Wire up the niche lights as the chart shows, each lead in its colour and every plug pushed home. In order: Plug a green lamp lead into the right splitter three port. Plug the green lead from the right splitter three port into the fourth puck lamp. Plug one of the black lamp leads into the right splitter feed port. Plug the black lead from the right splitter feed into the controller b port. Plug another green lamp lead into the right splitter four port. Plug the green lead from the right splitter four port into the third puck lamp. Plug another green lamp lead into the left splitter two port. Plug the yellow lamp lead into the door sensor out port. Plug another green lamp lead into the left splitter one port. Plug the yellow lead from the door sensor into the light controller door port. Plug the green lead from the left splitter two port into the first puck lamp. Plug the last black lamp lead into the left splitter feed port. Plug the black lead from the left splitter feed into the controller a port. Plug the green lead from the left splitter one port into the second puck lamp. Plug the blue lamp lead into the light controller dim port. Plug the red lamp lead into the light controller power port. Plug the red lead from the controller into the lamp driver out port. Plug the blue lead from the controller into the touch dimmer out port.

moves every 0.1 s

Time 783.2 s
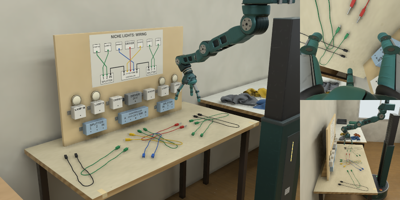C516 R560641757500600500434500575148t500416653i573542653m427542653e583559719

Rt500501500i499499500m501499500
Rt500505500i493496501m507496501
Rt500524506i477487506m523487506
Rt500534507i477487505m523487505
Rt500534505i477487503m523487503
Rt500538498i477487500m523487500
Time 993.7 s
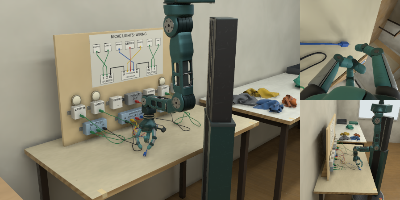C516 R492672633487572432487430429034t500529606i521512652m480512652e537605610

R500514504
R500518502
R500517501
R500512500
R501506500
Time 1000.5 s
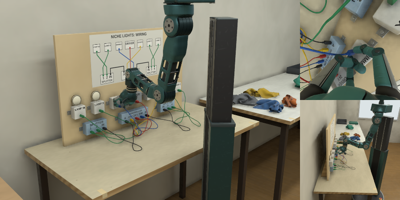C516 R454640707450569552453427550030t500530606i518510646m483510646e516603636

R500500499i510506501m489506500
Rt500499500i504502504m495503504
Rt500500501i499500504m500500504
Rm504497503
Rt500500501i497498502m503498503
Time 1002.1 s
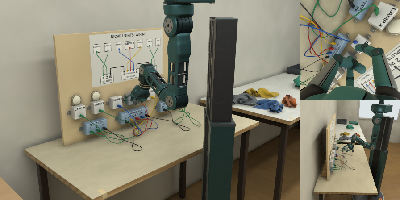C516 R473629689444563554455422544035t500529607i521512652m479512652e530606619

R541490475504497503500
R531493482503498502500
R520496489502499501500
R509499495
R502500499500500500500
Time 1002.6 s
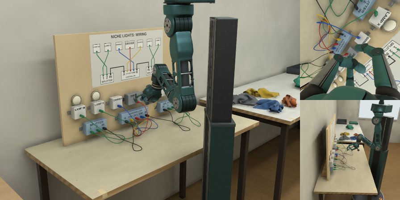C516 R485626682441559555456419540035t500529607i521512652m479512652e538604603

hold
hold
Rt500496511i511506500m489506500
Rt500482530i517510502m482510502
Rt500477533i522513504m478513504
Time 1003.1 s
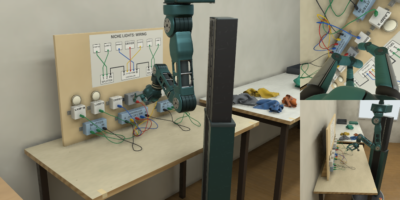C516 R485626682441559555456419540046t500520626i532518654m468519653e538604603

R500500500t500478523i522513502m478513502
Rt500479513i522513500m478513500
Rt500465518i521512498m480511498
Rt500463517i516509499m485509499
Rt500459513i512507499m489506499
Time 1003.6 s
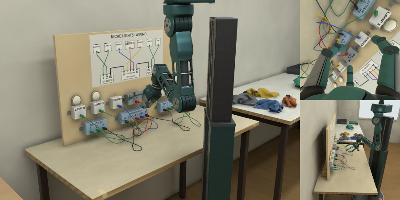C516 R485626682441559555456419540096t500473657i562536655m439535654e538604603

Rt500460505i509505499m492505500
Rt500463499i509505498m492505499
Rt500466494i507504498m492505498
Rt500470492
Rm497502499
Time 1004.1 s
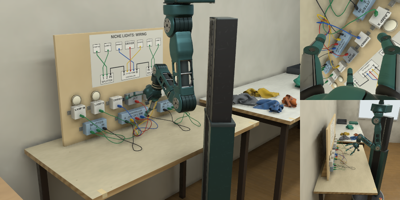C516 R485626682441559555456419540148t500419654i572542652m428542652e538604603

Rt500491497
Rt500499499
Rt500502500
hold
hold
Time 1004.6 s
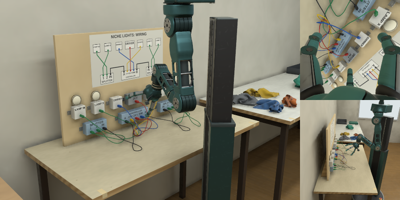C516 R485626682441559555456419540148t500416653i572542652m427542652e538604603

hold
hold
hold
hold
hold
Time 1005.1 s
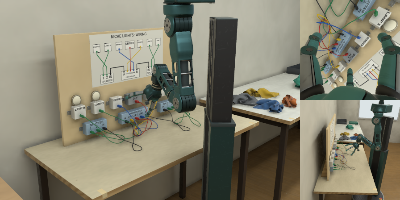C516 R485626682441559555456419540148t500416653i572542652m427542652e538604603

done
